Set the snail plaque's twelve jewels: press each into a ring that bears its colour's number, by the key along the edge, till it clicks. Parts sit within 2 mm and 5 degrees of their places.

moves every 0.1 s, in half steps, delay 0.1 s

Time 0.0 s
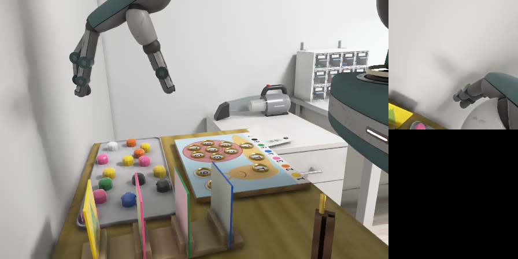C517 R477515351500600500400500506096t515488623i521606624m504606625e572405349

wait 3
Re492492500
hold
R500502500e486486501
Re482482502
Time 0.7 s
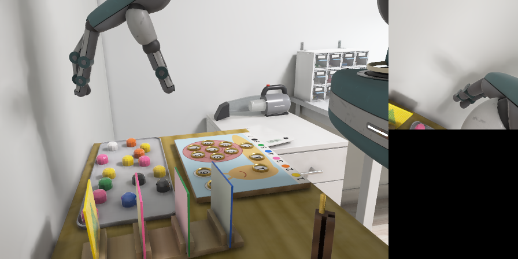C517 R477515351500600500400500506096t515488623i521606624m504606625e571403349

Re478478501
Re478478501
Re474478502
Re472474502
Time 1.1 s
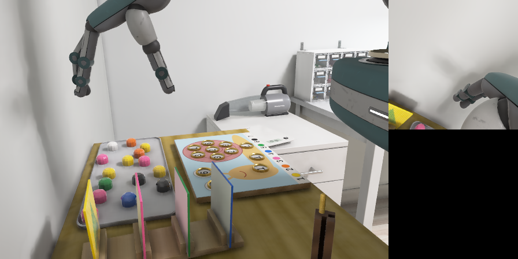C517 R477515351500600500400500506096t515488623i521606624m504606625e566398349

Re467472501
Re464472502
Re460470503
Re458470503
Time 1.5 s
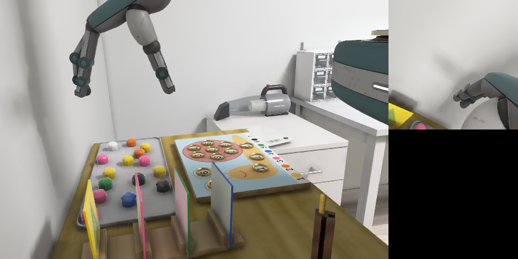C517 R477515351500600500400500506096t515488623i521606624m504606625e558392350

R500502500e453470502
Re451472503
Re451472503
Re451474503
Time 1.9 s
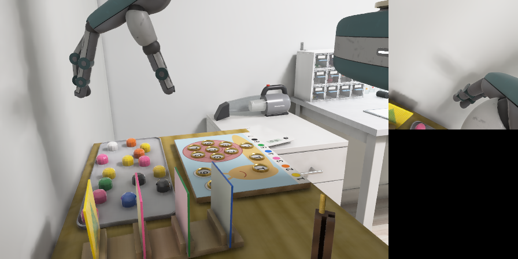C517 R477515351500600499400500506096t515488623i521606624m504606625e548385350

Re451476503
Re451478503
Re451480503
Re451482503
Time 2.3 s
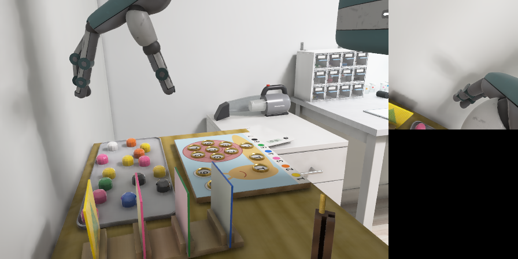C517 R477515351500600500400500506096t515488623i521606624m504606625e537380351

Re451484503
Re453484502
Re453486502
Re454488504
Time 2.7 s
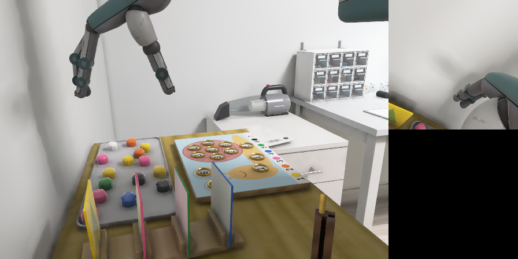C517 R477515351500600499400500506096t515488623i521606624m504606625e527377352

Re456490504
Re458492503
Re460492503
Re460494503
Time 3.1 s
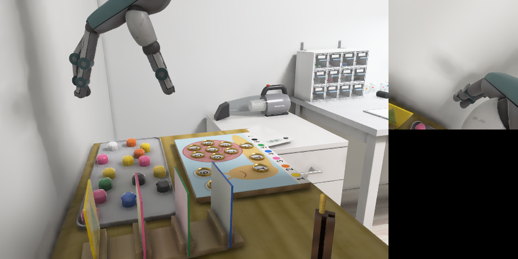C517 R477515351500600500400500506096t515488623i521606624m504606625e518375352

Re462494502
R500498500e464496502
Re464496502
Re464498502
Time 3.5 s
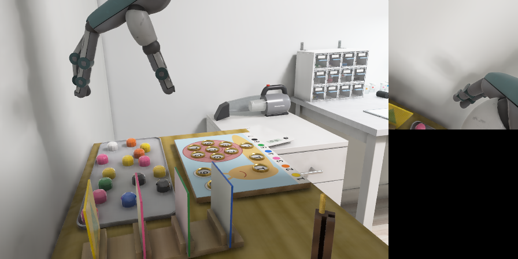C517 R477515351500600499400500506096t515488623i521606624m504606625e510374353

Re470500503
Re476500501
Re482500502
Re486498501
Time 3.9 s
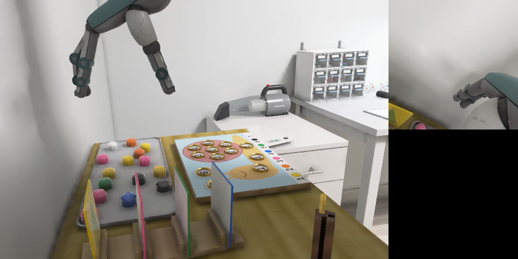C517 R477515351500600499400500506096t515488623i521606624m504606625e504374353

Re488500501
Re490498500
hold
R500498500e496498501
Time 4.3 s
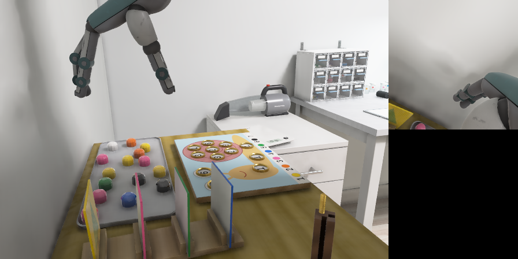C517 R477515351500600499400500506096t515488623i521606624m504606625e502374353

Re496498501
hold
hold
hold
R499506515500504500500t500504501i500496501m500495500
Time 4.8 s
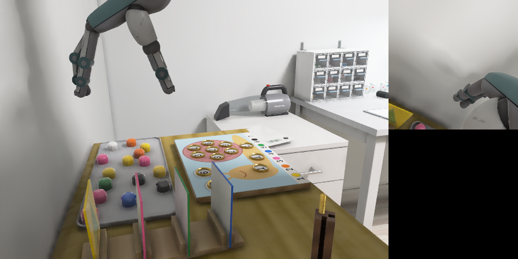C517 R477515351500600499400500506096t515488623i521606624m504606625e501374353

R496516530500508500500t500512501i500488501m500488500
R492524545500512500500i500486501m500488500
R486530554500514502500t500512500i500489500m500488500
R484534555500514502500t500512500i500489500m500488500
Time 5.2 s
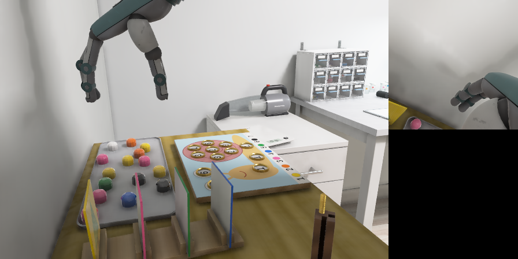C517 R475519358500600500401500513079t515499624i521592626m504594625e499379360

R484536555500514500500t500513500i500489500m500488500
R482538555500514500500t500513500i500489500m500488500
R479540554500512502500t500511500i500489500m500488500
R476540550500510502500t500509500i500495500m500495500
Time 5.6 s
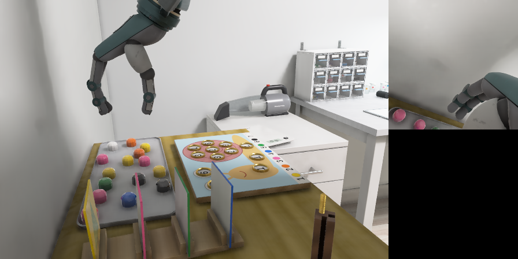C517 R471527369499600500403499524049t515515624i521578626m504579625e496388368

R476540548500510500500t500502500i500495500m500495500
R476542548500510500500t500502500m500497500
R476542546500508502500i500497500m500499500
R473544545502506502500t500507499i500494499m500498499
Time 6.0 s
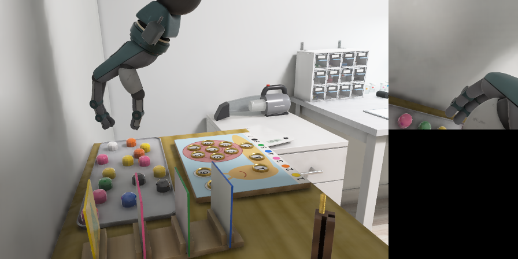C517 R466537379499600500405499531037t515520624i521572626m504572625e495397374

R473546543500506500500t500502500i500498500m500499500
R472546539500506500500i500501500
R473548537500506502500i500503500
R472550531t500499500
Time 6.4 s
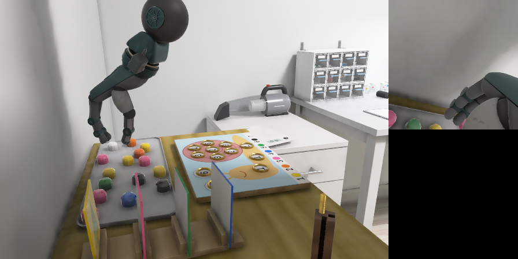C517 R459547388499600500407499535033t515523624i521570626m504572625e494408379

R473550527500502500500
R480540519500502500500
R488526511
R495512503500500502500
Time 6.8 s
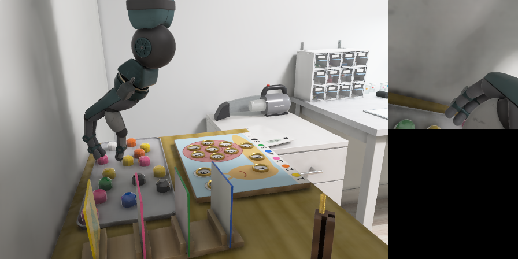C517 R454556393499600500407499537034t515522624i521571625m504572625e494417381

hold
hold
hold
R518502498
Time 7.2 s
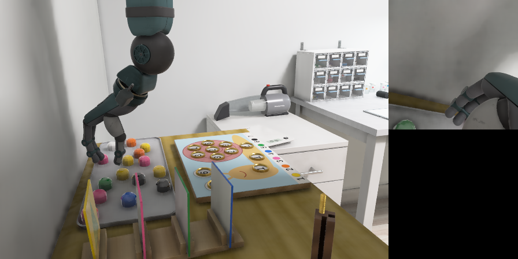C517 R454557393498600501407498537034t515522624i521571625m504572625e494418381

R534506496500502500500
R534508496
R524508497
R512504497
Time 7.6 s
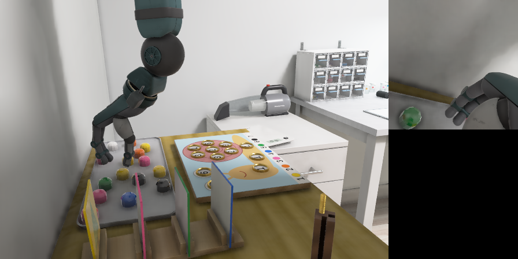C517 R460559392498600501408498538034t515522624i521571625m504572625e494419382

hold
hold
hold
R498516502
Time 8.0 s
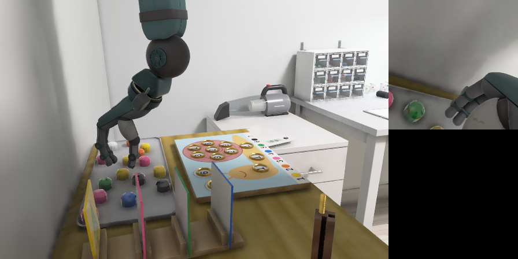C517 R461559392498600501408498538034t515522624i521571625m504572625e494419382

R498530502
R498530502
R498520502
R500516500
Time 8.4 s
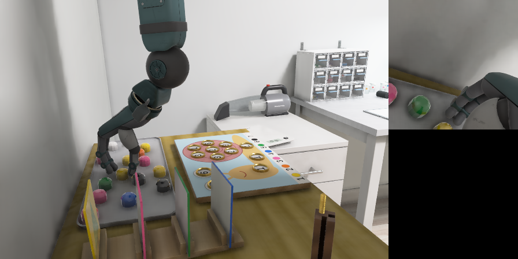C517 R460565392499600501408498538034t515522624i521571625m504572625e494425382

R500512500
R500506500
hold
hold
R502500500t500505500i500495500m500495500
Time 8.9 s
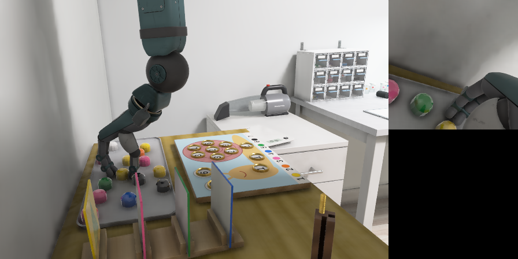C517 R460566392499600501408499538034t515522624i521571625m504572625e494426382

R502494498
R502494500i500495500m500495500
Rt500504500i500495500m500495500
R500498500i500495500m500495500
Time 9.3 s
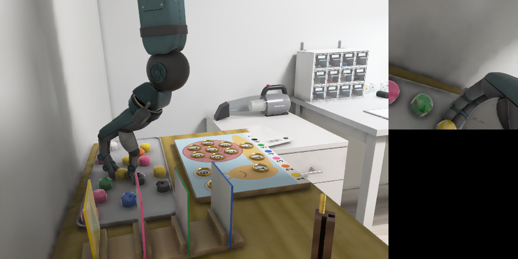C517 R461565392499600501408498538023t515527624i521566625m504565625e494425382

Rt500499500i500499500m500495500
R500500500t500503499i500498499m500499499
Rt501509498i500496499m500499499
Rt501514497i500493498m500498499
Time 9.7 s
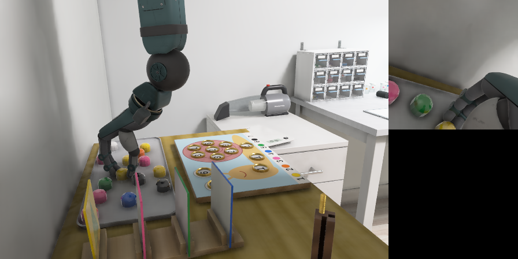C517 R461565392499600501408498538021t515527624i521564625m504564625e494425382

R500496500t501514497i499492498m500496499
R504476499i499491497m500495498
R514454499500502500500i499490497m500494498
R545448500500506500500t501508498i500493498m500496498
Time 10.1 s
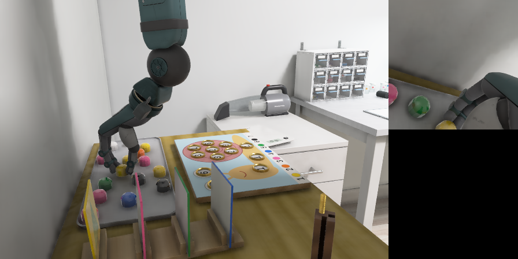C517 R462560392498600501408498539020t515529624i521564625m504563625e494420382

R578458501500508500500t501509498
R598476500500510500500t501511497i500492498
R606492499500512500500t501513497m501496499
R608500498500514500500i499491498m501495499
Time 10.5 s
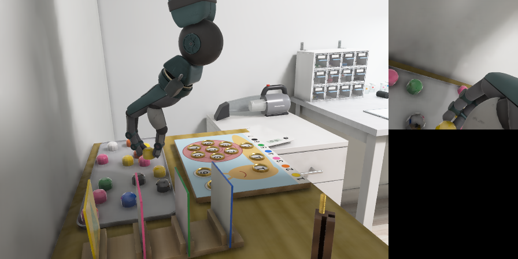C517 R481554392498600501411498546020t515528624i522563625m504563625e497415388

R608502498500516498500t501513496
R609502500500518498500m500495498
R609502500500520500500
R607502501500522500500
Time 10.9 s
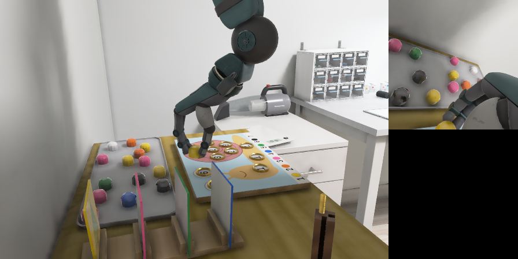C517 R504554391498600501418498557020t515528624i521563626m504563625e503421397

R609502500500524500500
R609504500500528500500
R602508500500528500500
R572514500500522498500
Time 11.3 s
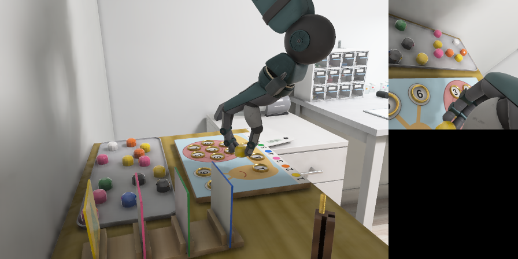C517 R527555391498600501431498572020t515528624i521563626m504563625e514431410

R539516501500512498500t501511497i500493497
R515510501t501510498i500494498m500497499
R504504501t501509498
hold
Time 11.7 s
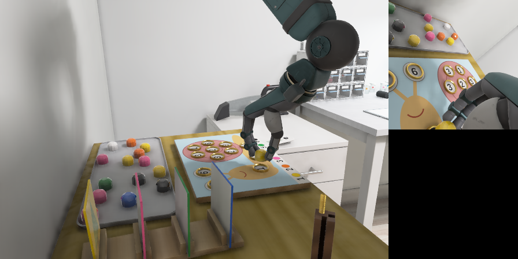C517 R532557391499600501435498576020t515528624i521563625m504563625e518435413

R502500502500500500500
R500502500
R498512500
R498522500
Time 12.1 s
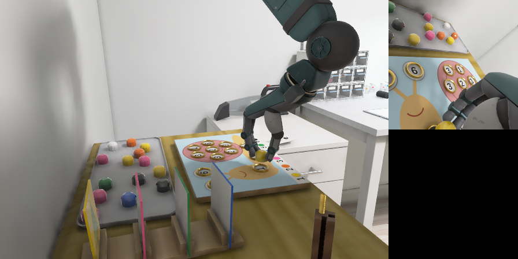C517 R532558391499600501435498576020t515528624i521563625m504563625e519436413

R498522500
R498516500
R500508500
hold
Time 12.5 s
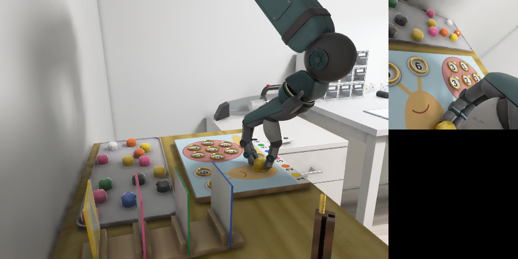C517 R532562391499600501435498576020t515528624i521563625m504563625e519439412

hold
R500502500t500507499i500496499m500498499
Rt500502500i500499500m500499500
Rt500499500i500501500m500501500
R500498500t500497500i500503500m500503500
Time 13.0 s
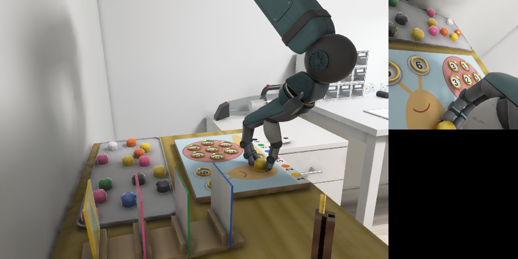C517 R532562391499600501435498576022t515527625i522564626m504564626e519439412

R498488500t500495500i500505500m500505500
R497478505t500490500i500511500m500511500
R491474516500502500500t500494500i500509500
R484474528
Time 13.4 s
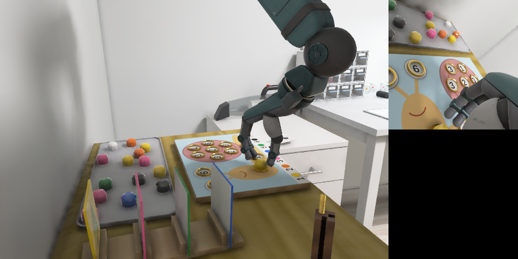C517 R531558393499600501435498576040t515519625i522574626m504574626e519435413

R482486531500502500500
R486500528500502500500
R491512516
R497518505
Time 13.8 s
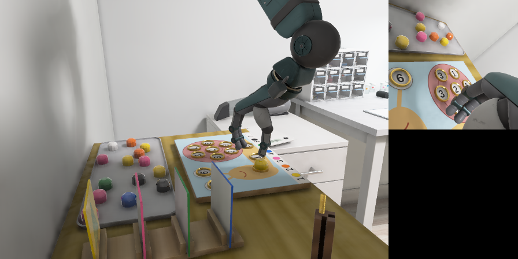C517 R528557398499600501436498577042t515518625i522575626m504576626e519431414

R500522500
R500524500
R500524502
R500524502t501499501
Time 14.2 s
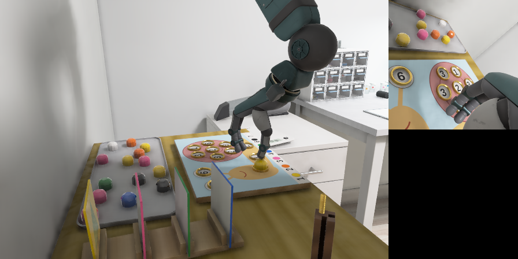C517 R528558398500600500436500577041t514519624i522575625m504576626e519430414

Rt501499501
R500524502505500503500t501498501
R500520502
R500504502t502498502
R496488501t502497502
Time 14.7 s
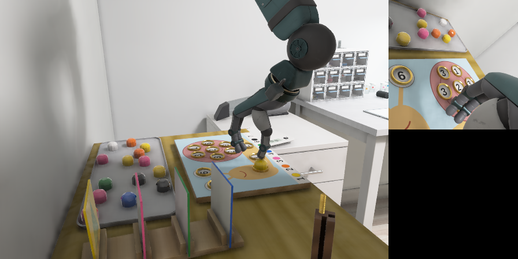C517 R528558398501600499437501577041t514520624i522575625m504576626e519430414

R475480499505492503500
R452478496503484503500t500500499
R429488493502478502500t499501499
R412496493500474500500
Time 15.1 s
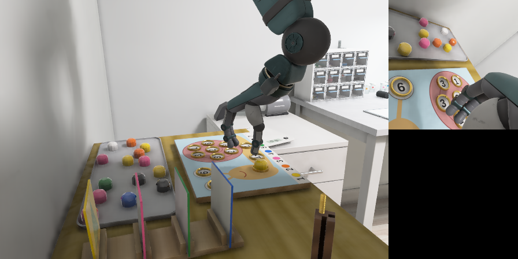C517 R521555398499600501431498572043t516517625i522575625m504576626e512425409

R404498493500474500500t499501500
R404498491500476502500
R406498490500480500500
R406500490500482500500
